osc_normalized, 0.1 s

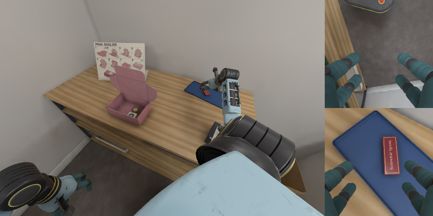R 382 -710 903, 50 -33 -80, -54 -84 2, 71, tips 19 -43 131, 19 44 131, -19 44 131, -19 -44 131. L 342 151 883, -1 0 -100, -24 97 0, 51, tips 19 34 131, 19 -33 131, -19 -34 131, -19 34 131. Base. Head -41 48. Camera 111 -53 1395, 50 -44 -74, -66 -75 0

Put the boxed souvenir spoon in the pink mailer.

[0.006, -0.027, -0.017, 0.000, 0.000, 0.000, -0.27, 0.000, 0.000, 0.000, 0.000, 0.000, 0.000, 0.000, 0.000, 0.000, 0.000, 0.000, 0.000, 0.001, -0.002, 0.000, 0.000, 0.000, 0.000, 0.08, 0.000, 0.000, 0.000, 0.000, 0.000, 0.000, 0.000, 0.000, 0.000, 0.000, 0.000, 0.000, 0.000, 0.000, 0.000, 0.000, 0.000]
